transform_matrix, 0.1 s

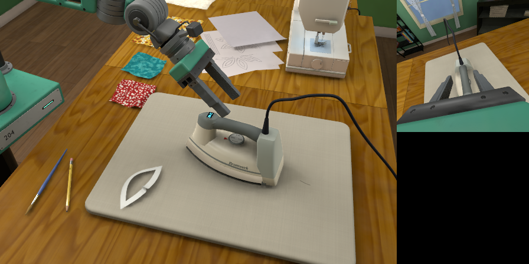R 804 98 208, 74 3 -67, 4 -100 0, 60. Camera 1036 -546 730, -32 67 -67, 90 43 0
matrix: 0.673 0.041 0.739 0.804 0.026 -0.999 0.032 0.098 0.739 -0.002 -0.673 0.208; gripper: 0.060

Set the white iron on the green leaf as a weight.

matrix: 0.678 0.041 0.734 0.787 0.026 -0.999 0.031 0.098 0.735 -0.002 -0.678 0.237
